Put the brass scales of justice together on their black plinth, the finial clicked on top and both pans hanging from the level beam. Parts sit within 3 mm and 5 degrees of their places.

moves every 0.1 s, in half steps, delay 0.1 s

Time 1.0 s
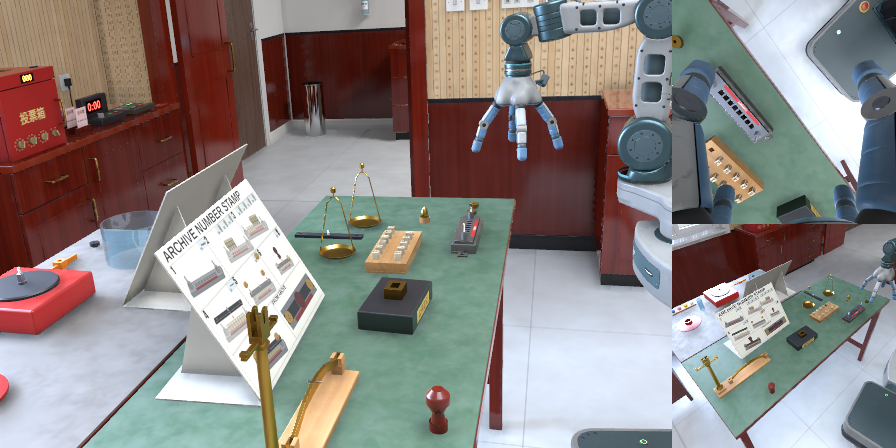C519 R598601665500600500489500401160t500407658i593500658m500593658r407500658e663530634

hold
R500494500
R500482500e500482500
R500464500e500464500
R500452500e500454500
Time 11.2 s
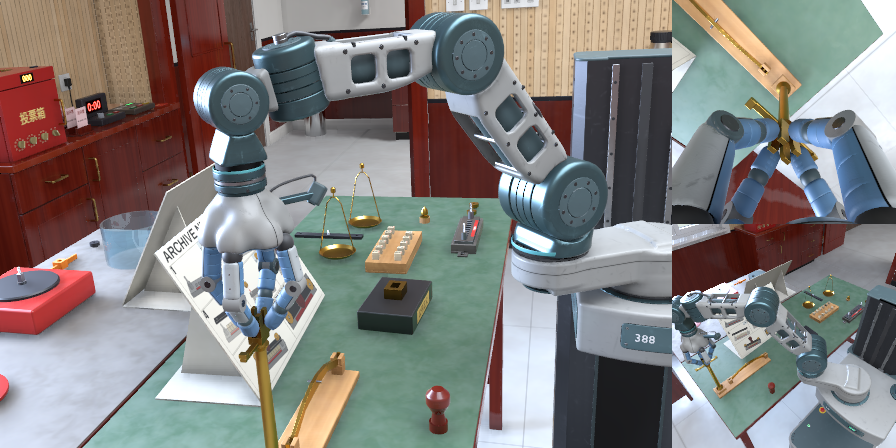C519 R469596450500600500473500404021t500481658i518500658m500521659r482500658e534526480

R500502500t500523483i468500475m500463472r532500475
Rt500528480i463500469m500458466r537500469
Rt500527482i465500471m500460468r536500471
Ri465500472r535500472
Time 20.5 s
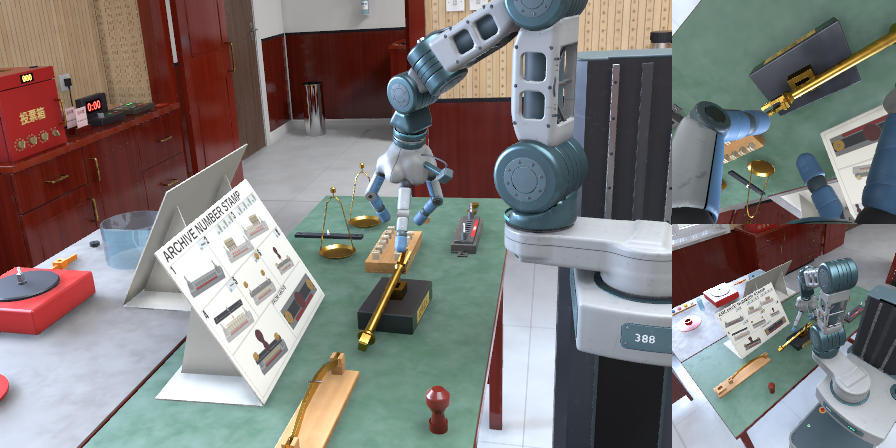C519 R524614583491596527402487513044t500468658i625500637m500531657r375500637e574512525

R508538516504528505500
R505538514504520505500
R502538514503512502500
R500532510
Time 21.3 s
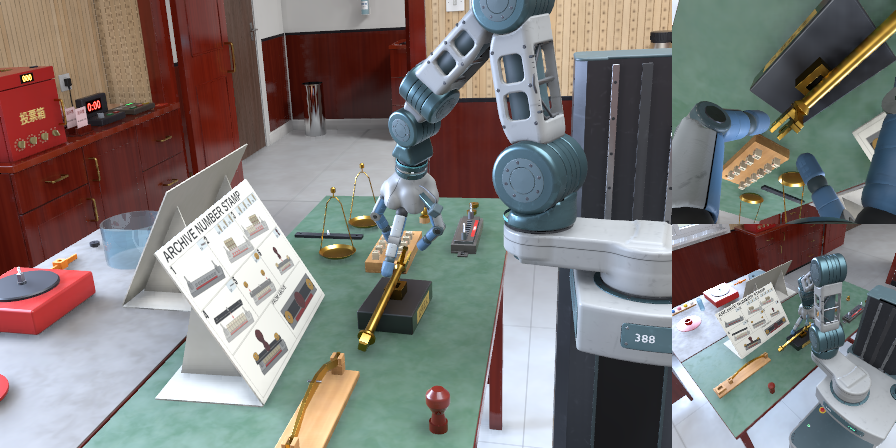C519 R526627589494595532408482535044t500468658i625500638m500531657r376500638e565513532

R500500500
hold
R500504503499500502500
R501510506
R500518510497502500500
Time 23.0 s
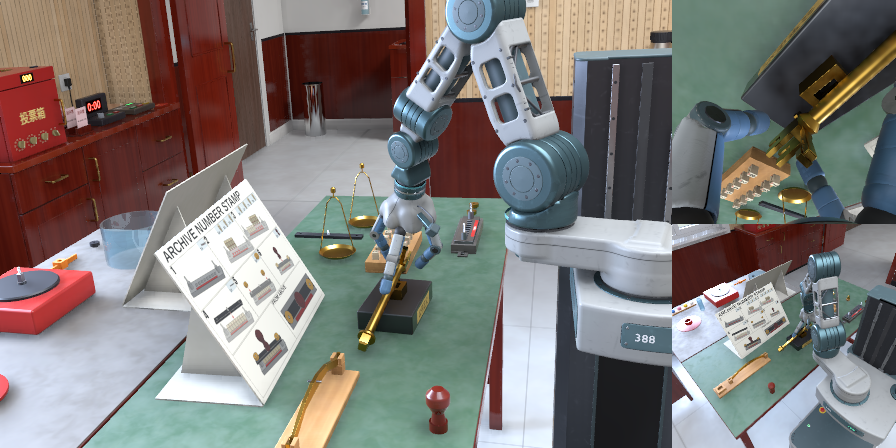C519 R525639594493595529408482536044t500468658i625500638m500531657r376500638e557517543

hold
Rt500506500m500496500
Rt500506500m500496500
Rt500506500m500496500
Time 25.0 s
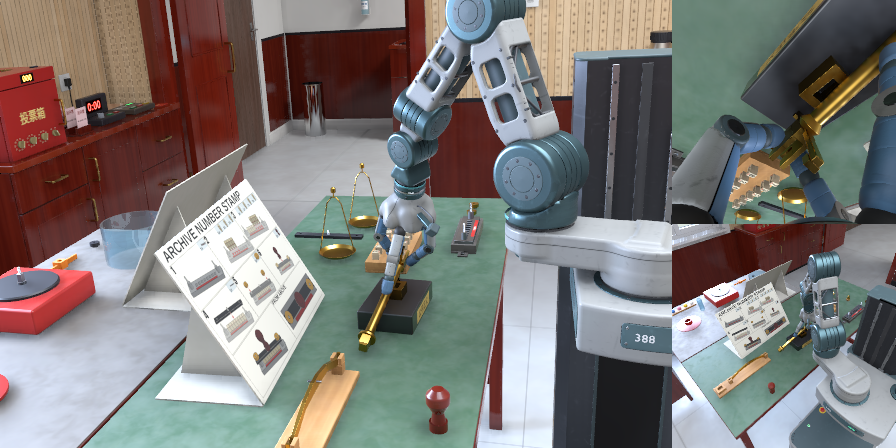C519 R525639594493595529408482536012t500487656i612500648m500519657r391500650e557517543

R500502500i493500505r506500503
R500504500
Ri496500503r505500503
Ri498500501r506500503
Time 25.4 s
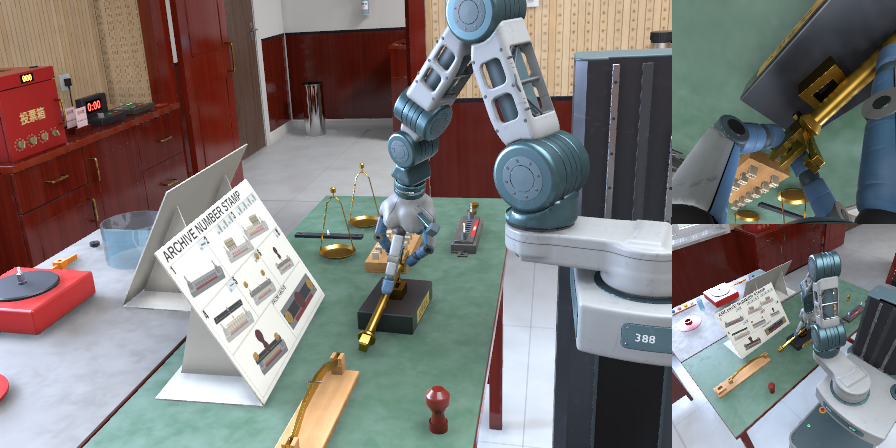C519 R525639594493596529408482536012t500487656i611500649m500519657r397500653e557517544

hold
hold
R500500500
R498498499501500498500
R496490495500500497500
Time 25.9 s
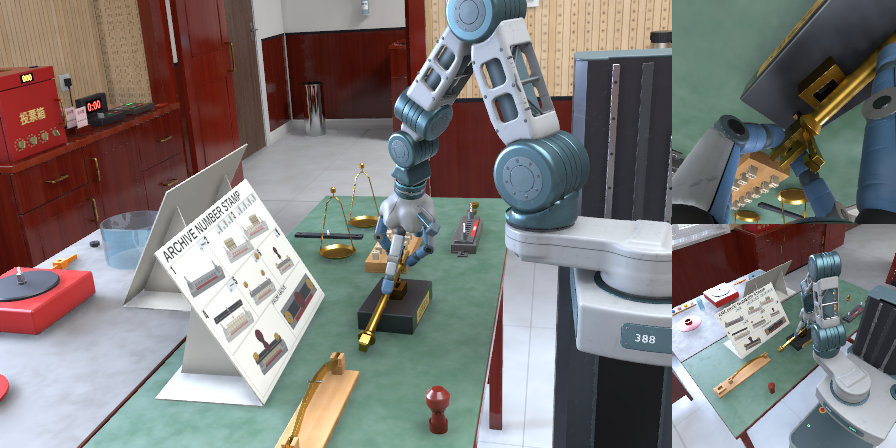C519 R525639594493596529408482536012t500487656i611500649m500519657r403500656e557517544

R494480488498498496500
R492468481495498496500
R487458477492498497500
R485448471491498496500
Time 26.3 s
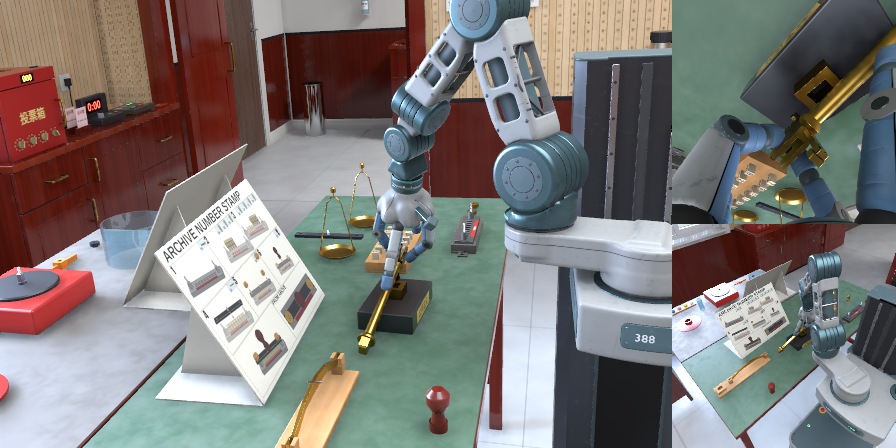C519 R524635591495596526408485535012t500487656i610500650m500519657r403500656e558516541

R482442464491496496500
R479438459491498496500e526490467
R477440455489500494500
R475444451488500496500
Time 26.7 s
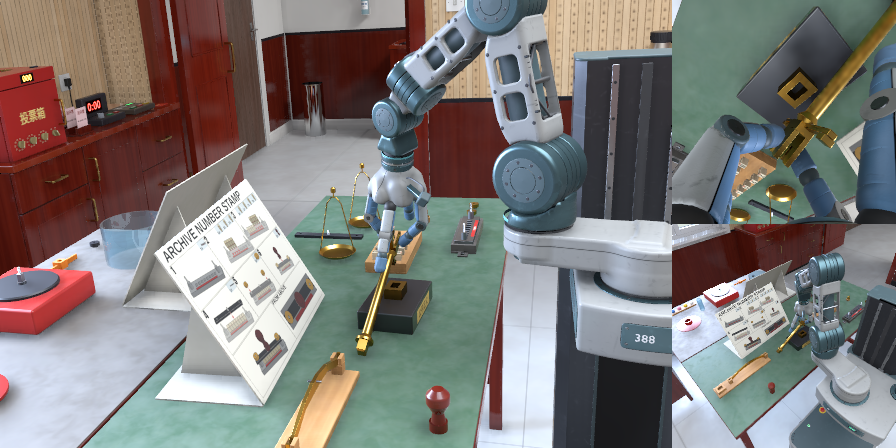C519 R520623584497598520407490534012t500487656i609500650m500518657r403500656e563514533

R473450447490500497500
R474454442490502497500
R472458441490504497500
R469464439491504498500
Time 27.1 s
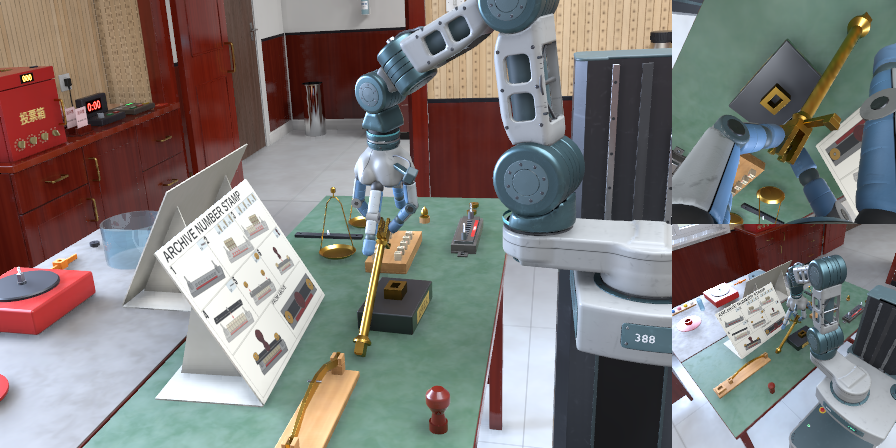C519 R515612572500599513407495535012t500488656i609500650m500518657r403500656e566513526

R469470436491502498500
R468474433490502500500
R468478433490504500500t500511494m500479488
R469486431490504500500
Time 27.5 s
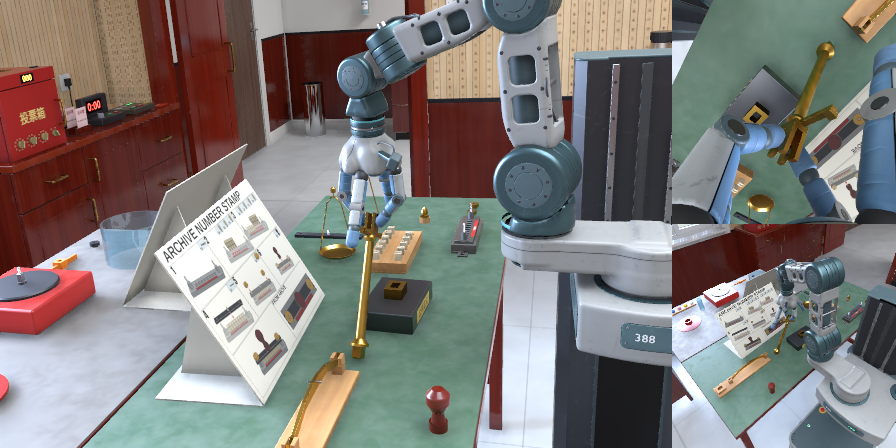C519 R509605559501600507408498538012t500488656i609500650m500518657r403500656e566513521

R470492434493504500500
R472498441494504501500
R476502449494502501500
R482504461
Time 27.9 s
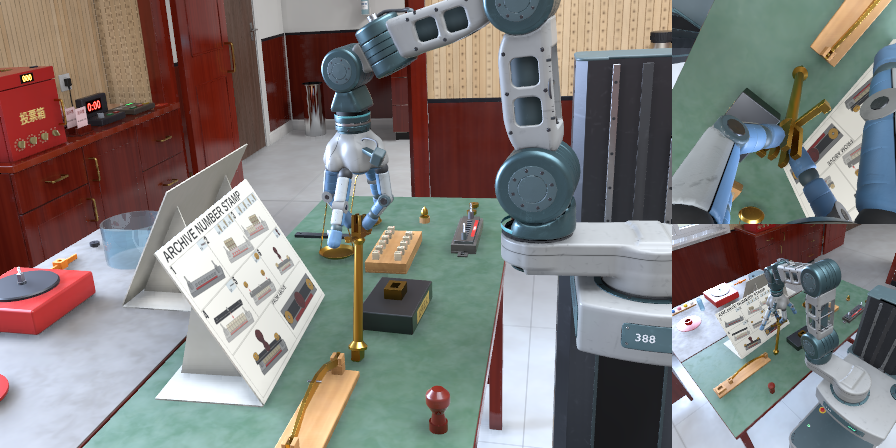C519 R502601545501600502409500541011t500487656i609500650m500518656r403500656e564513516

R488506473497502500500
R492506484
hold
R498508499
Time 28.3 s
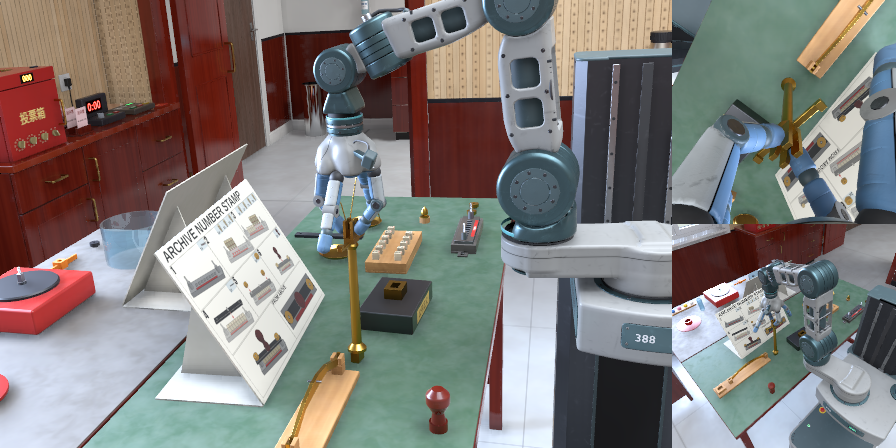C519 R499601539501600501409500542012t500487656i609500650m500518656r403500656e563513514

hold
hold
hold
R500506500
R501506496
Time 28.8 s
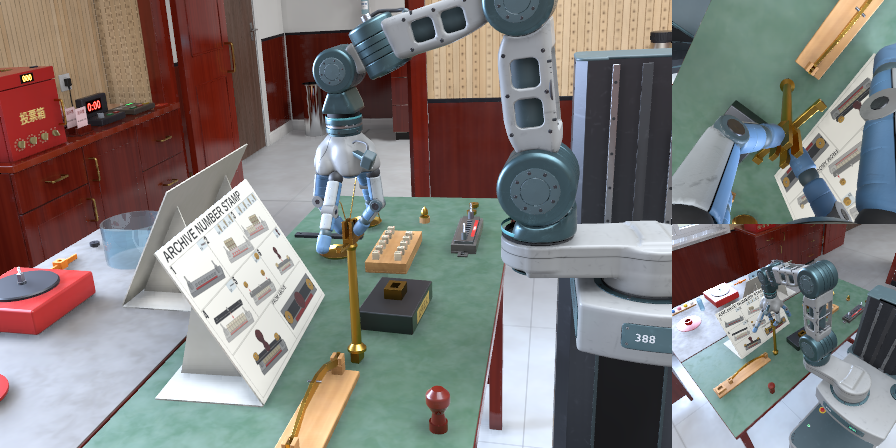C519 R499601538500600500409500542011t500487656i609500650m500518656r403500656e563513514

R499508492
R499508492
R499508492
R499508494
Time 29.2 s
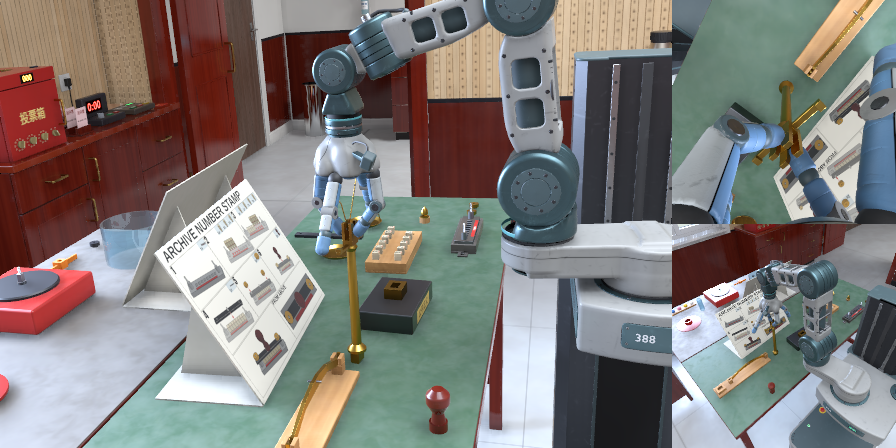C519 R499601537500600500409500542011t500487656i609500650m500518656r403500656e563513513

hold
hold
hold
R500498500500500500500
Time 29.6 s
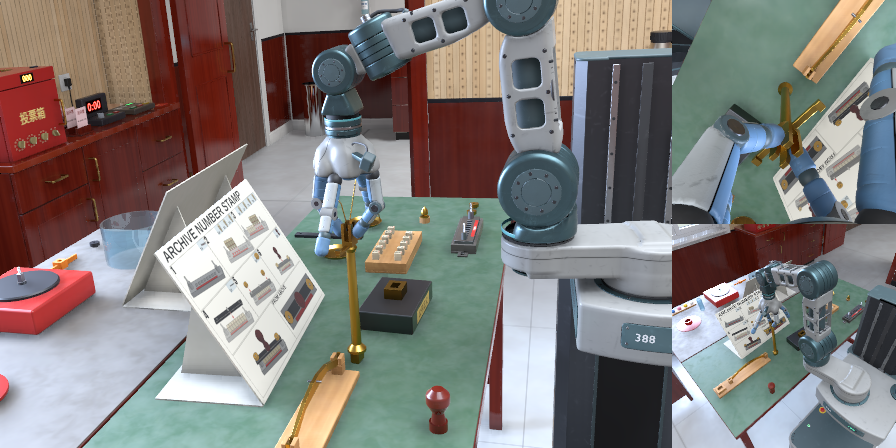C519 R499601536500600500409500542011t500487656i609500650m500518656r403500656e563513513

hold
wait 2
R499502502t500511495m500482491
Rt500505497m500492496
Rt500499500m500501500
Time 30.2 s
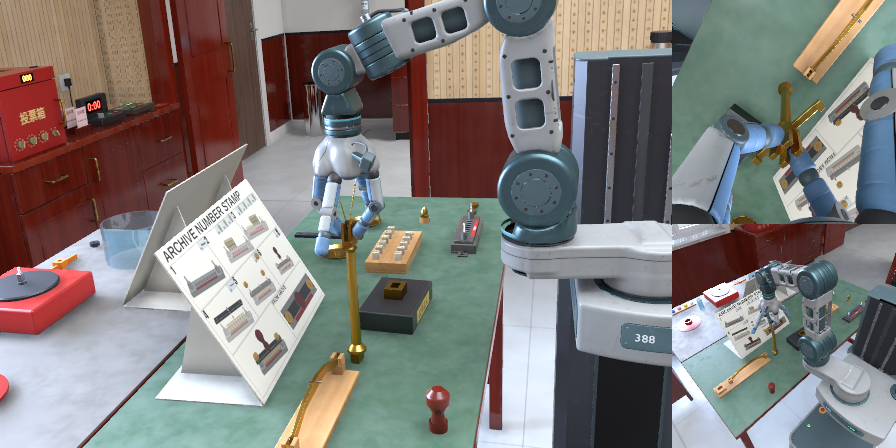C519 R499600536500600501409500542012t500487657i609500650m500518656r403500656e563513513

Rt500497500m500503500
Rt500496500m500504500
Rt500484500i505500496m500513500r490500495
Rt500485500i510500492r485500492
Ri510500492m500507501r485500491
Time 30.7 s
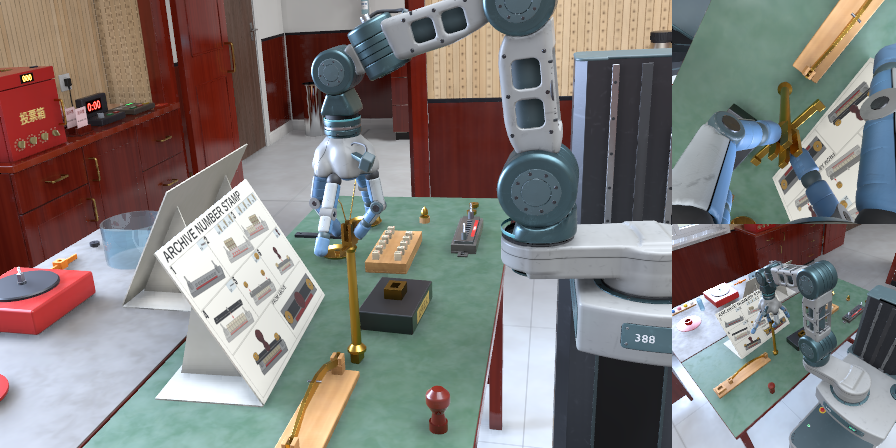C519 R499601536500600500409500542025t500480657i610500649m500524657r401500655e563513513

Rt500497501i509500492r486500491
R502498501r489500492
R502494501i504500496r490500491
R502490501
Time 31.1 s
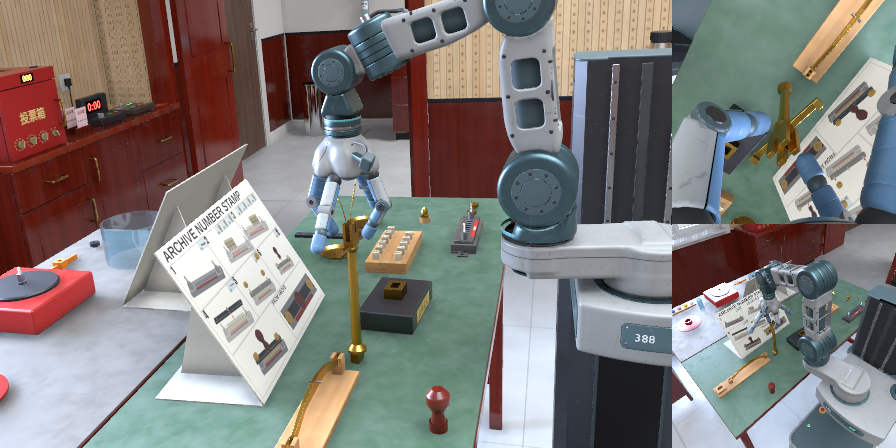C519 R499601536500600500409500542042t500469658i621500641m500531657r383500645e563513513

R500486500
R500488500i501500499r498500498
hold
hold
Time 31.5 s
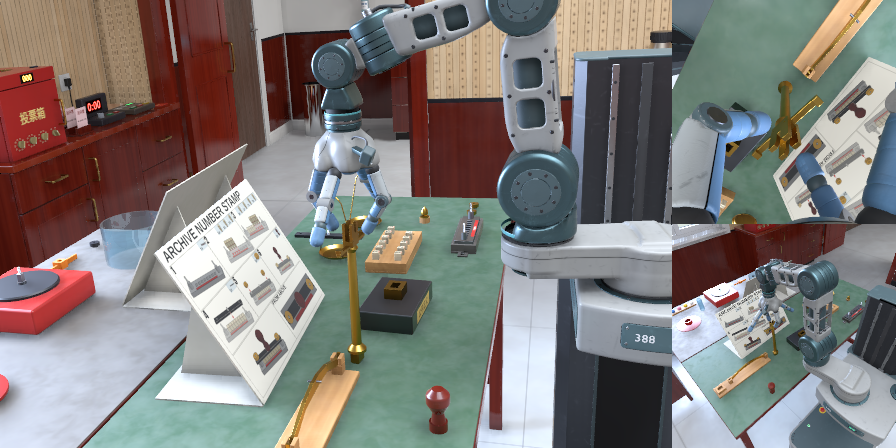C519 R499598536500600500409500542042t500470658i623500638m500531658r377500639e564513513

hold
Rt500495501i498500502m500505501r502500501
Rt500477505i490500509m500522505r510500508
Rt500457504i479500515m500545504r520500514
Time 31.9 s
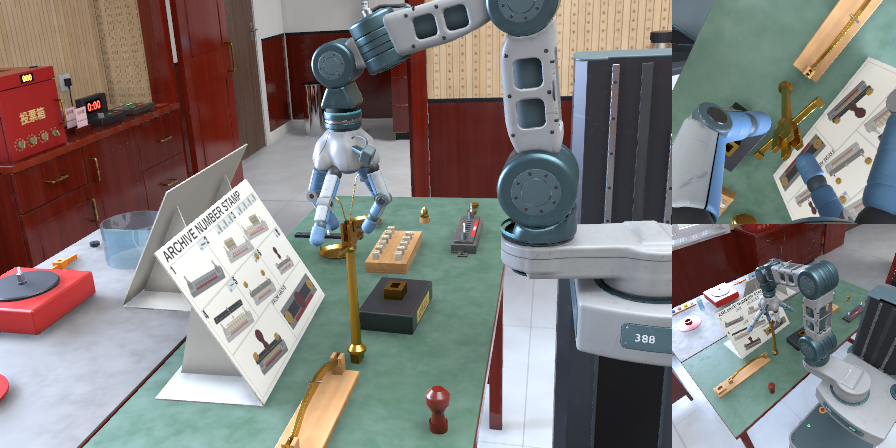C519 R499598536500600500409500542044t500469658i624500638m500531658r377500639e564513513

Rt500447499i474500517m500550500r526500516
Rt500461495i478500512m500543495r521500512
Rt500479494
Rt500493497
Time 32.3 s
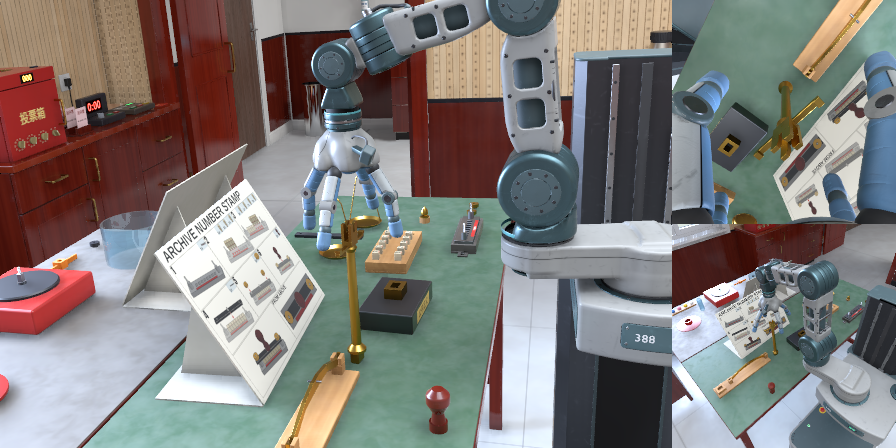C519 R499598536500600500409500542149t500414660i599500655m500581661r401500655e564513513

hold
Rt500501500i497500500m500499499r504500500
Rt500512500i488500500m500488500r513500500
R500502500t500512500i488500500
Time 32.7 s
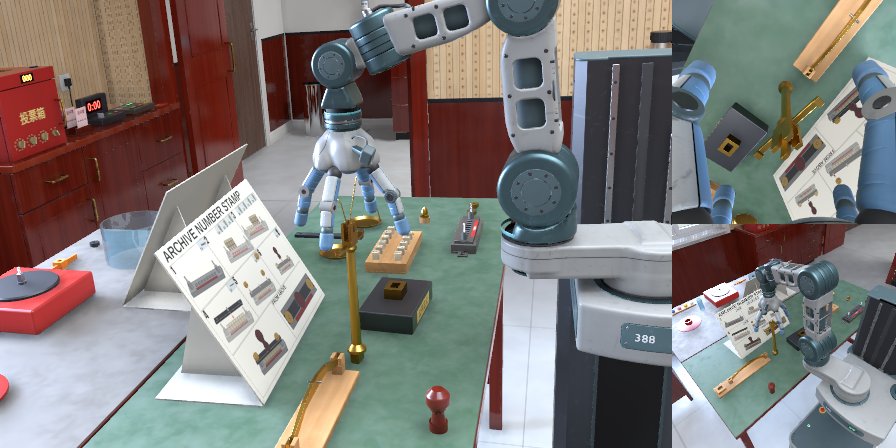C519 R499598536500600500409500542160t500408658i592500658m500592658r408500658e564513513

R499506502t500511500i489500500m500489500r511500500
R497508500t500511500i489500500m500489500r511500500
R497506500t500512500i489500500m500489500r511500500
R497504500t500511500i489500500m500489500r511500500
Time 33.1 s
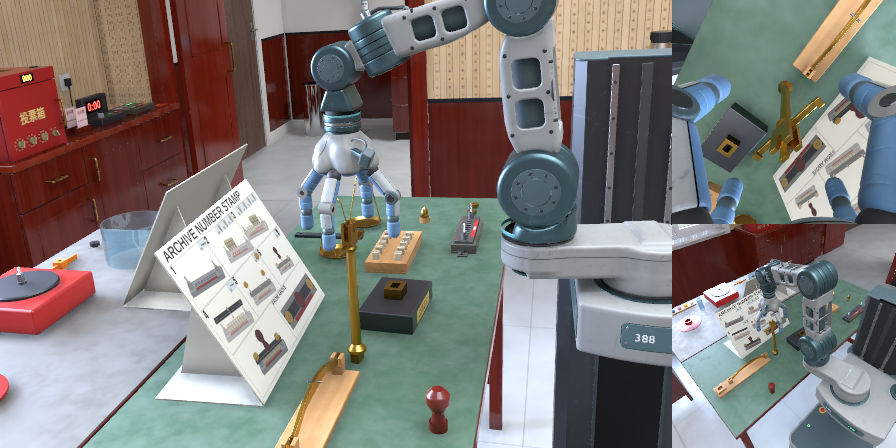C519 R499599536500600500409500542132t500425658i577500658m500576658r423500658e563513513

R500502500500498500500t500511500i489500500m500489500r511500500
R500502500t500511500i489500500m500489500r511500500
Rt500511500i489500500m500489500r511500500
Rt500512500i489500500m500489500r511500500
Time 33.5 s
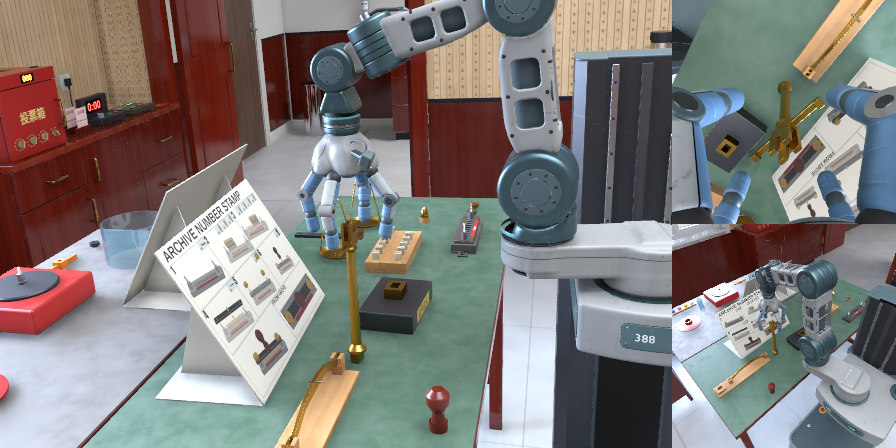C519 R498600536500600500409500541105t500439658i564500658m500563658r436500658e563513513

Rt500512500i489500500m500489500r512500500
Rt500512500i488500500m500488500r512500500
Rt500512500i488500500m500488500r512500500
Rt500506500i488500500m500488500r512500500
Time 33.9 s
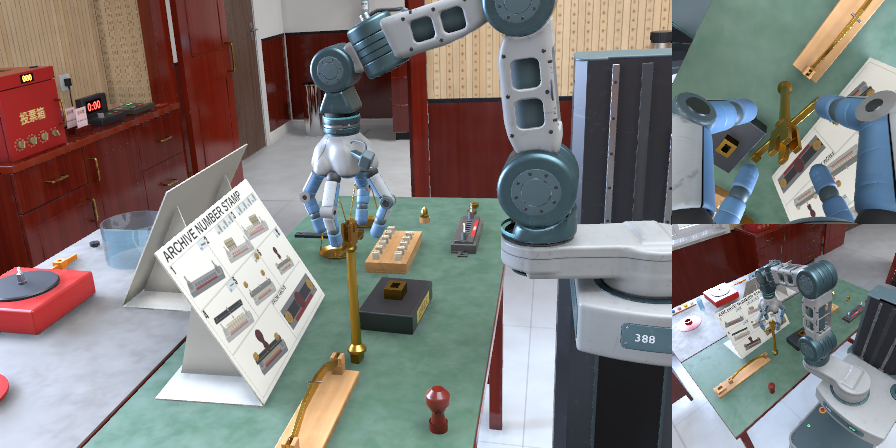C519 R498600536500600500409500541077t500454658i551500658m500550658r450500658e563513513

Rt500504500i494500500m500494500r506500500
Ri494500500m500495500r506500500
Rt500505498i494500498m500494498r505500498
Rt500503500i496500500m500496500r503500500
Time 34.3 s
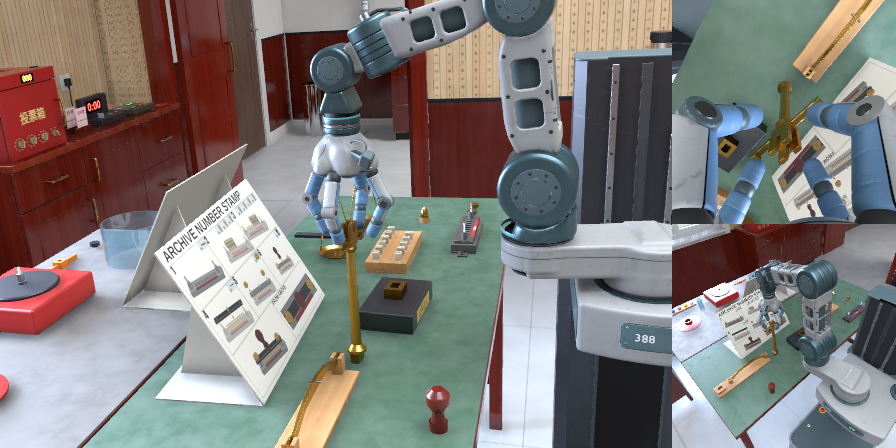C519 R498600536500600500409500541062t500460658i541500658m500541658r459500658e563513513

Rt500505500i489500500m500489500r511500500
Ri494500500m500496500
Rt500505500i495500500m500495500r505500500
Rt500505500i496500500m500496500r503500500
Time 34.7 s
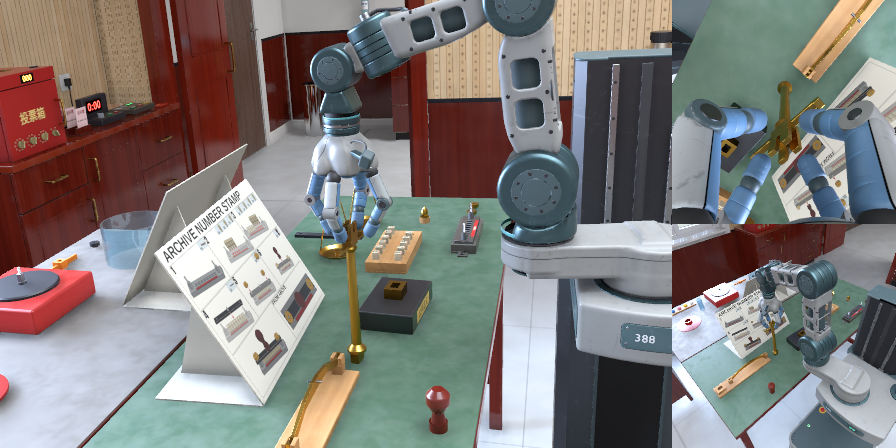C519 R498600536500600500409500541049t500465657i533500658m500533658r469500658e563513513

Rt500501500i498500500m500498500
Rt500508497i486500495m500486495r515500495
Rt500502500i496500499m500496499r504500499
Rt500509497i487500495m500487495r512500495
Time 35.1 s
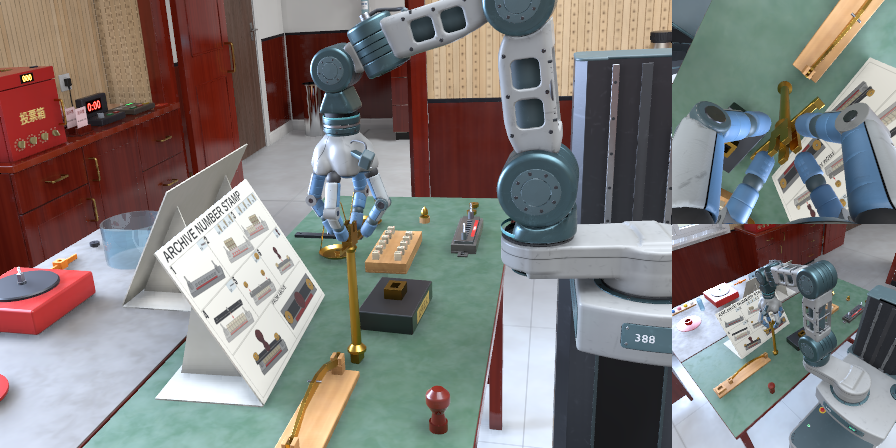C519 R498600536500600500409500541035t500472656i525500656m500525656r476500656e563513513

Rt500503501i498500502m500498502r502500502
Rt500509501i493500502m500493502r507500502
Rt500507502i507500503m500495503r493500503
Rt500510501m500491501
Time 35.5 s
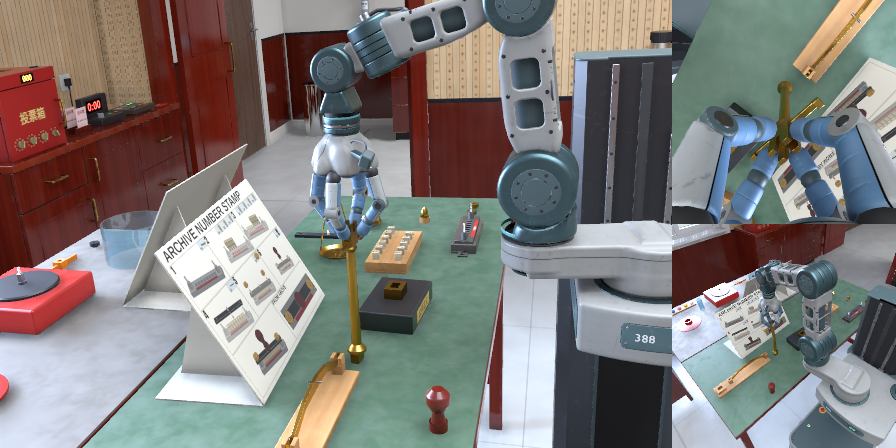C519 R498600536500600500409500541021t500479657i521500657m500519657r480500657e563513513

Rt500504497i489500495m500493496r511500495
Rt500514491i469500485m500477485r531500485
Rt500523484i457500473m500464472r543500473
Rt500524484i459500471m500462470r540500471
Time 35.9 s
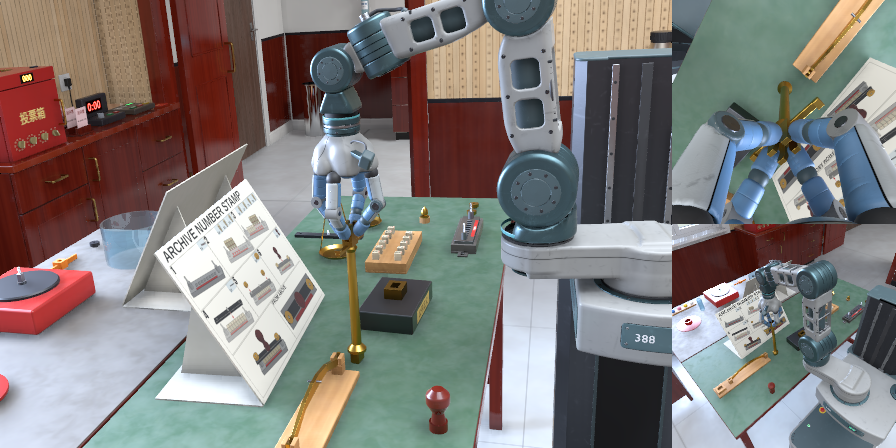C519 R498600536500600500409500541012t500484656i519500656m500515656r482500656e563513513

Rm500463470r540500471
hold
Rt500522485
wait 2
R500496500
R500494500
R500486500t500523485i459500469m500462468r542500468
R502474501t500524484i458500467m500461467r543500466
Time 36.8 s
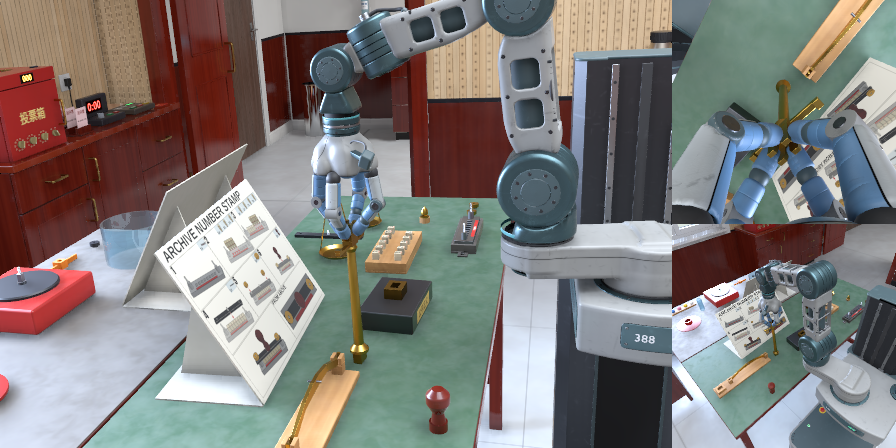C519 R498600536501600500409500541011t500485655i518500656m500515656r482500656e563513513

R502460501
R502448501
R504442505
R506442515
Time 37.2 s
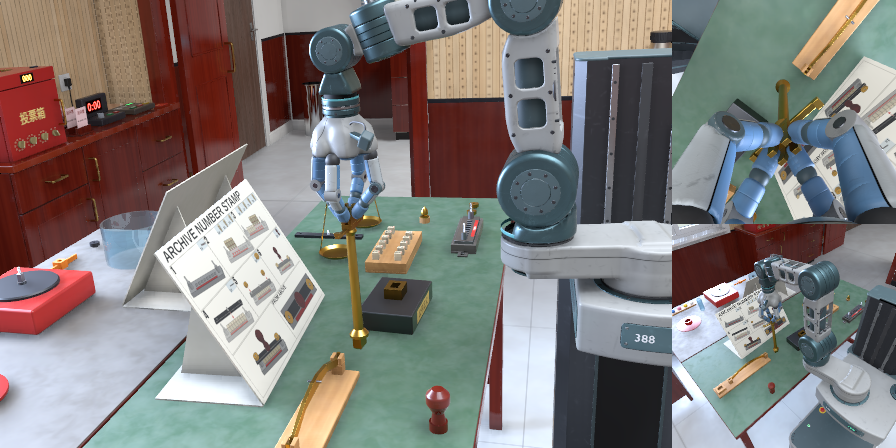C519 R498591536500600500409500541011t500485655i518500656m500515656r482500656e565513513

R512446527
R518454539498498499500
R526466555498496499500
R532476570500496500500
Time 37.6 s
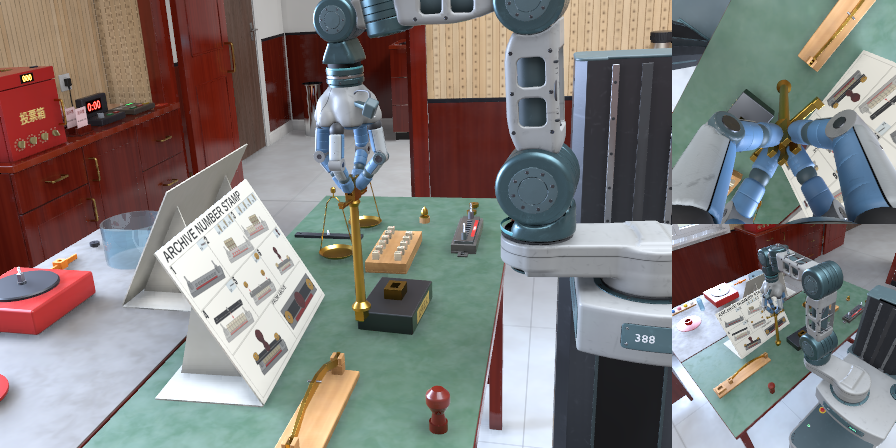C519 R501581543500600500408501540011t500485655i518500656m500515656r482500656e567512514

R538484579500496500500t500523485
R540488586500496500500
R540492589500496500500
R542494587500496500500
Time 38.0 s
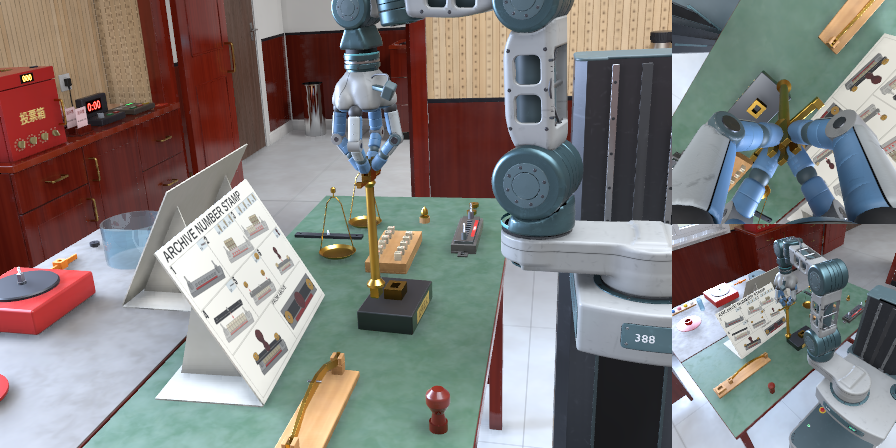C519 R509578560500600500407500537011t500485655i518500656m500515656r482500656e569512520

R539496580501496498500
R533498568501496498500i457501466r543501465
R524504554e507500530
R521508541502498501500
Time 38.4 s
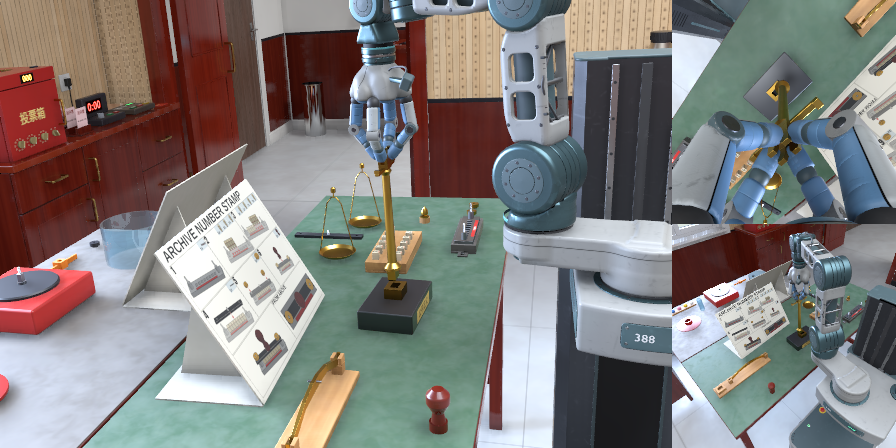C519 R517579577501600499406501534011t500485655i518500656m500515656r483500656e570513527

R515510527
R507510513
R502510507
R500508503t500522486i457501466r543501465
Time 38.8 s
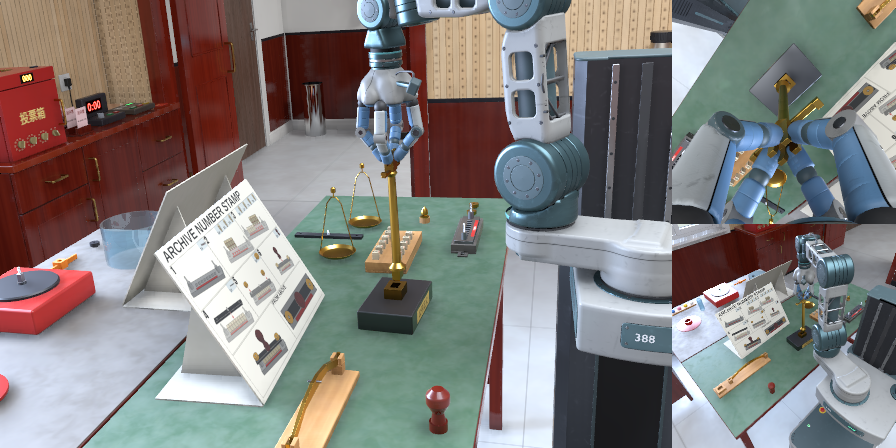C519 R519582582500600500406500533011t500485655i518500656m500515656r482500656e571513531

hold
R501498498
hold
hold
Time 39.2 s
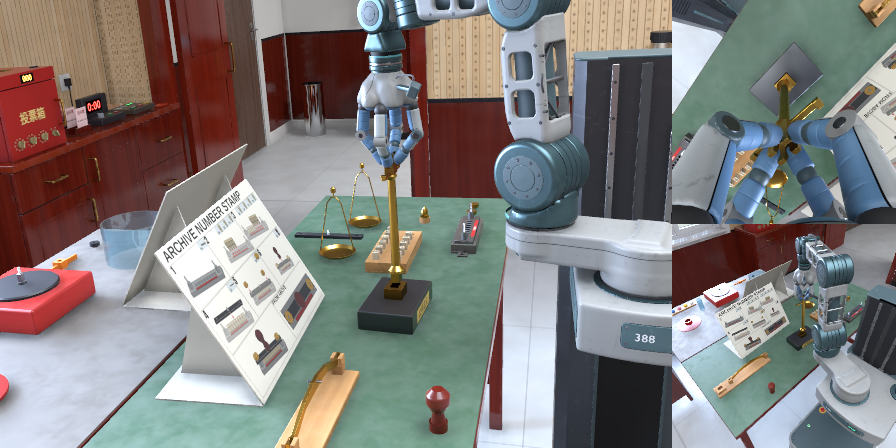C519 R519583582500600500406500534011t500485655i518500656m500515656r482500656e570513531

hold
R498498499
R496500499i457501465r544501464
R496502499500498500500
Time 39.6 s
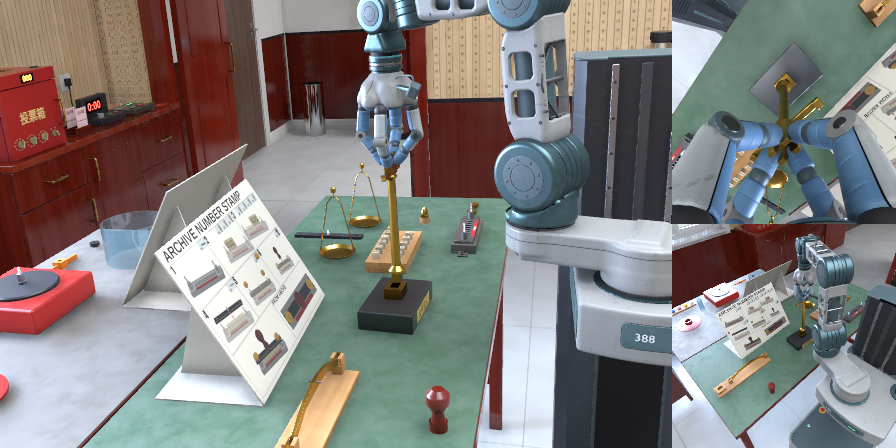C519 R519583582500600500406500534011t500485655i518500656m500515656r482500656e570513531

R496502499
R498506499
R500508500
R501508498
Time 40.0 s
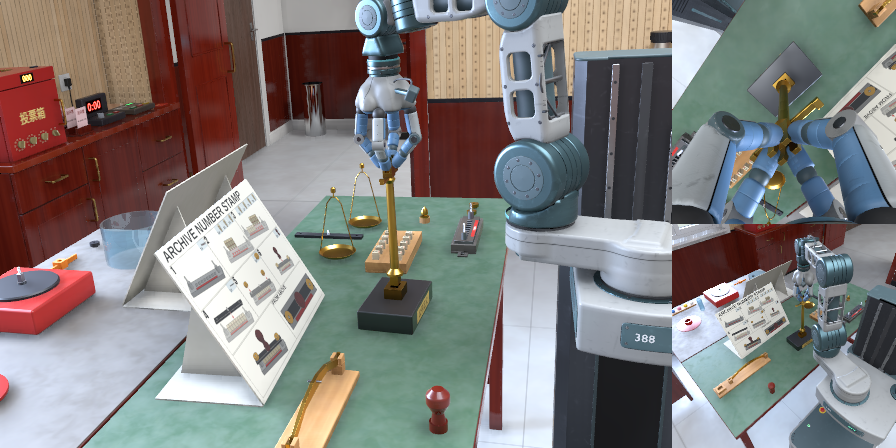C519 R518585582500600500406500533011t500485655i518500656m500515656r483500656e570513532

R501506498t500521487i457501465r544501464
R501506498
R501506498i457501464r544501463
R502506497i457501464r544501463
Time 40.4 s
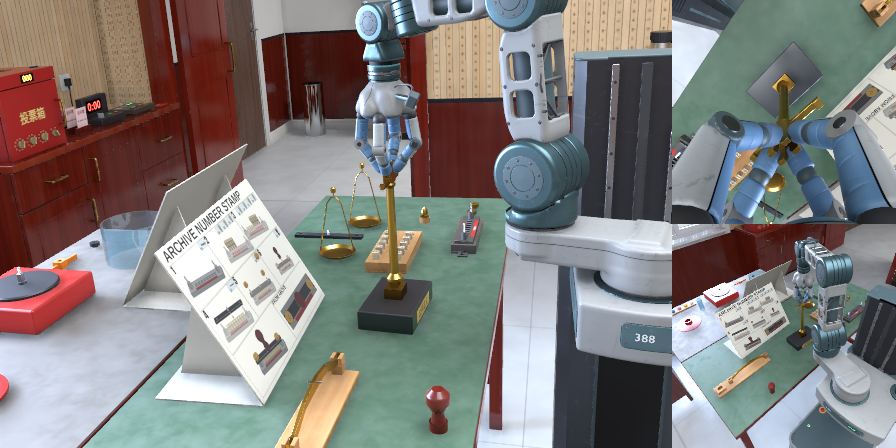C519 R518587582500600500406500533011t500485655i518500656m500515656r483500656e570513532

R502506497i457501464r544501463
R502508497i457501464r544501463
R502508497i457501464r544501463
R502504497i456501464r544501463
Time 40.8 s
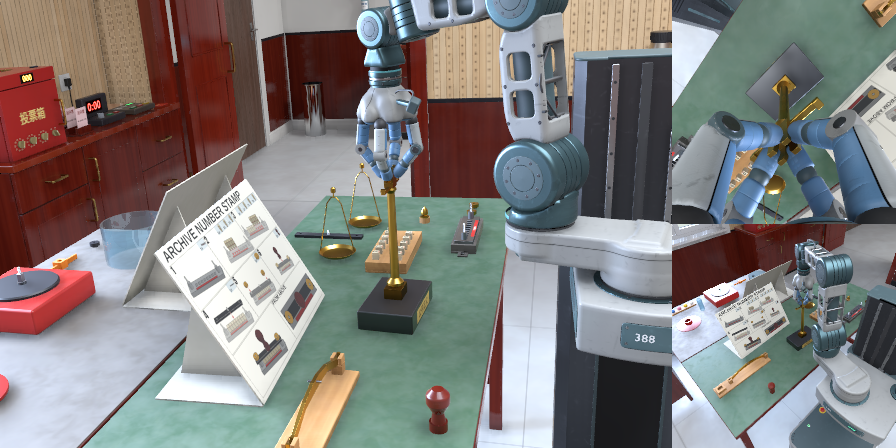C519 R519589581500600500406500533011t500485655i518500656m500515656r483500656e570513531

R504500498i456501464r544501463
R503498500i456501464r544501463
Rt500521488i456501464r544501463
Ri456501464m500461468r544501463
Ri456501464r544501463
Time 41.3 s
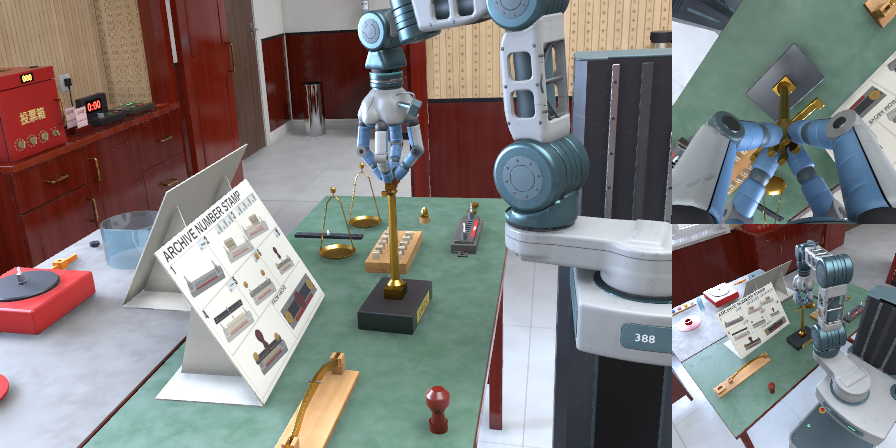C519 R519590581500600500406500533011t500485655i518500656m500515656r482500656e570513531

R500502500t500516491i465501475m500469477r536501474
Rt500505497i487501493m500488494r513501493
Rt500499500i501500500m500501500r499500500
Rt500497500i503500500m500503500r497500500
Rt500495500i504500500m500505500r495500500
Rt500490501i509500500m500512500r491500500
Rt500491501i509500500
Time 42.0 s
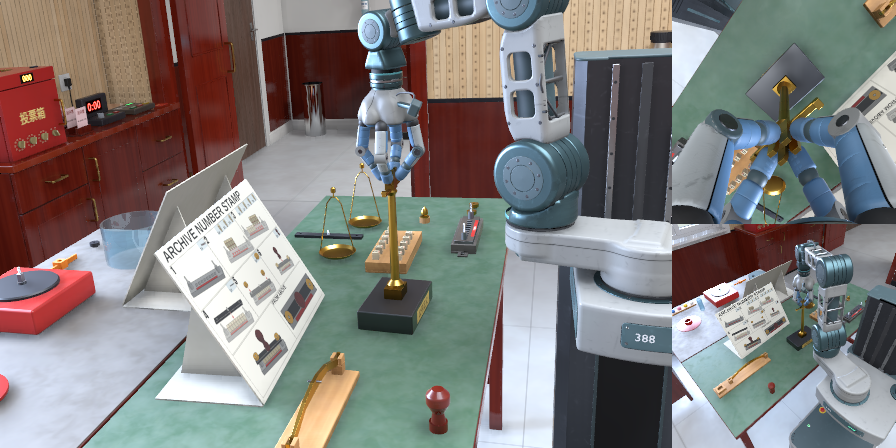C519 R519590581500600500406500533018t500481656i522500657m500518657r479500657e570513531

Rt500494501i505500501r495500501
Ri501500501m500503501
R500492500t500499501
R501482498
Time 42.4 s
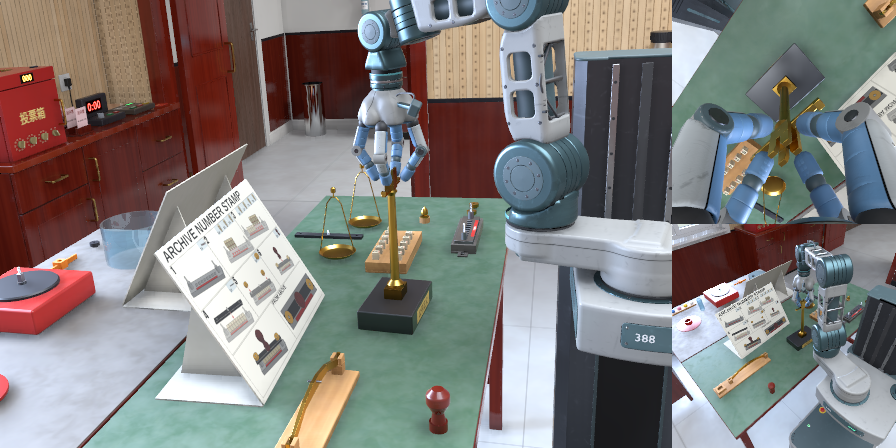C519 R519590581500600500406500533037t500473657i529500657m500528657r471500657e570513531

R500466497
R496454495
R491458483498504499500
R486472466498508499500
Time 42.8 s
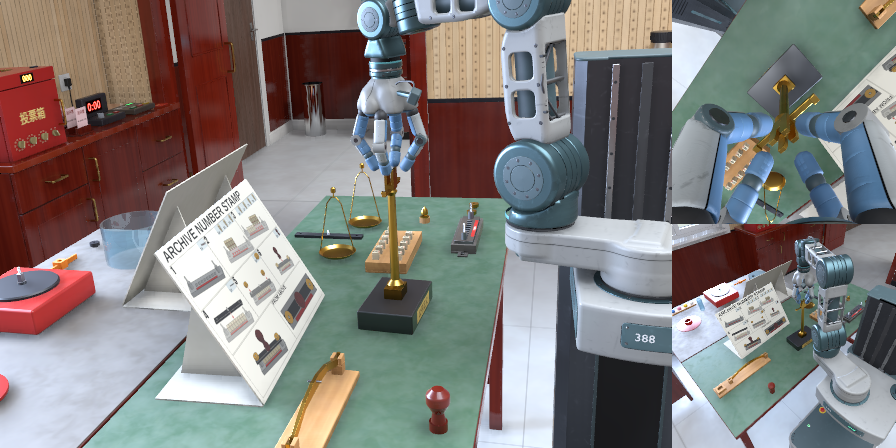C519 R519584581500600500406500533038t500472658i529500658m500529658r471500658e570513530

R475498443500514500500
R467520424500518500500
R463536414500520500500
R460544411500522500500
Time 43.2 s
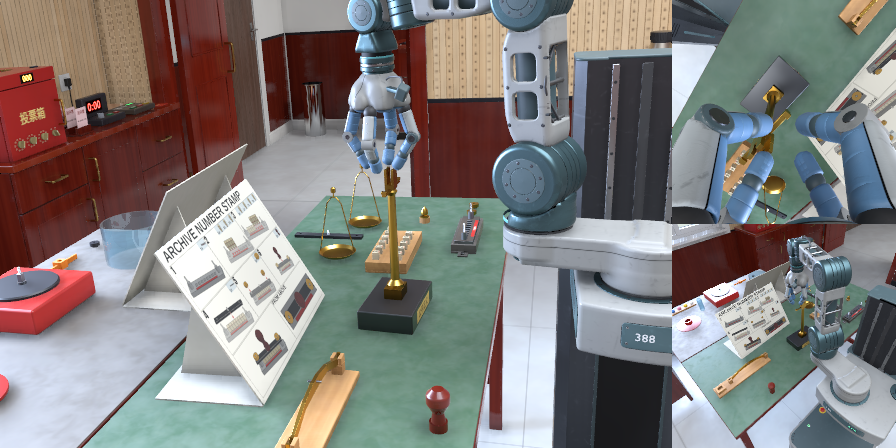C519 R514582570500600500409500542038t500472658i529500658m500529658r471500658e570512524

R459546408500522500500
R458546407500522500500
R459544408499522502500
R459544408499522502500
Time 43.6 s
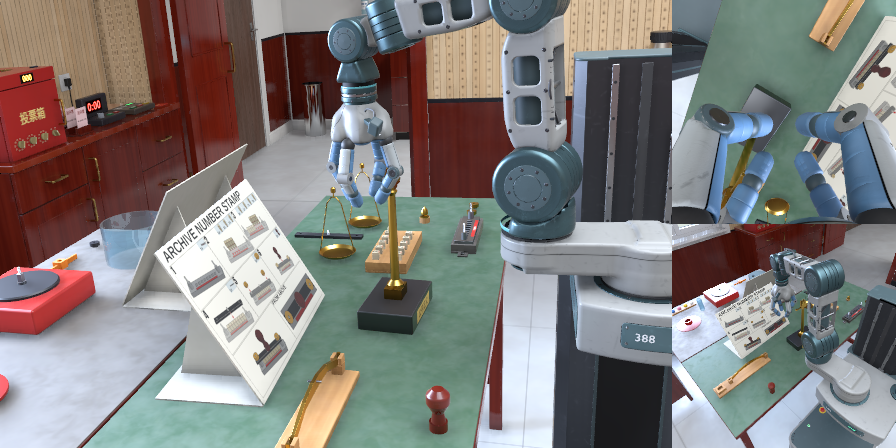C519 R505592550501600500417501556038t500472658i529500658m500529658r471500658e567512516

R462548408499522502500
R461552410500522500500e471504475
R463558416500522500500
R464564422499524502500
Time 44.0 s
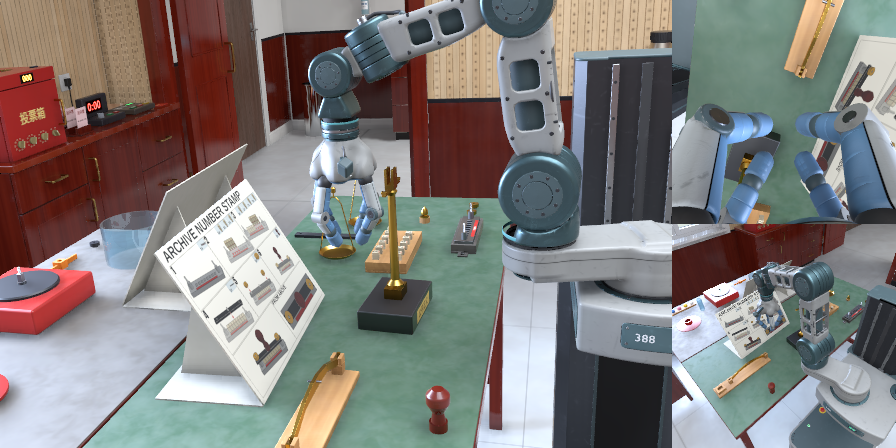C519 R497603531501600500428501569038t500472658i529500658m500529658r471500658e561513510

R467570424499524502500
R469576429499522502500
R470580434500520503500
R473580439500520503500
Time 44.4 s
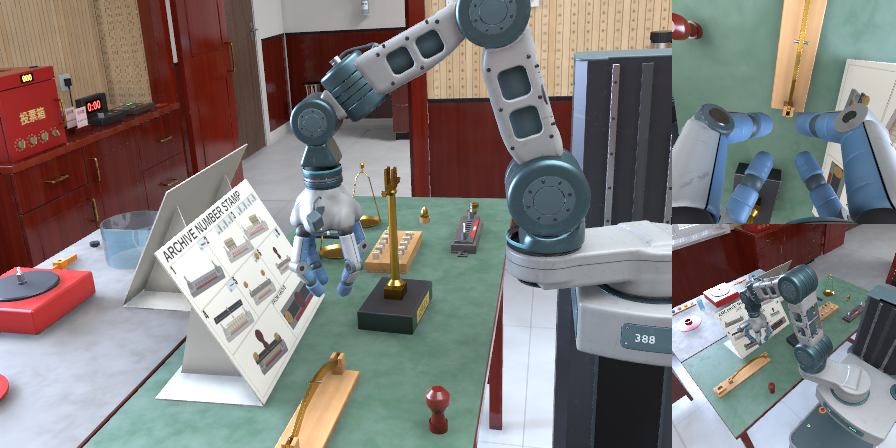C519 R490618514501600500441501581038t500472658i529500658m500529658r471500658e550516504

R479572451499516502500
R486562466499510502500
R492546484
R496528495500502503500
